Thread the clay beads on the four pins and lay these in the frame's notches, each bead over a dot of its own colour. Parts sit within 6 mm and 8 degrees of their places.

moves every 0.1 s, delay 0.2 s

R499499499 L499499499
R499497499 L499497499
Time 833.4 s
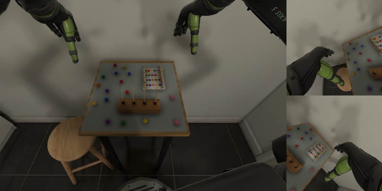C552 R536562357500600499474501596096t515488623i521606624m504606625r487607622l472604602e605550310 L450560347500600500526500403096t515512623i521394624m504394625r487393622l472396602e396537282 E484551

R500491499e500493500 L499492498e500493500
R500484498e500485500 L500484498e500485500
R499477498e499480500 L500477499e500480500
R499474498e498479502 L499475499e501479501
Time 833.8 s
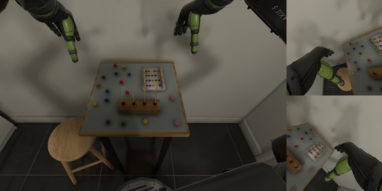C552 R536561357500600499474501596096t515488623i521606624m504606625r487607622l472604602e605550310 L450560347500600500526500403096t515512623i521394624m504394625r487393622l472396602e396537282 E484551

R499475499e498478501 L499475499e501478500
R499480499e499481500 L499479499e500481500
R499481498e500482500 L500481498e500483500
R499483498e500483500 L500483498e499484500
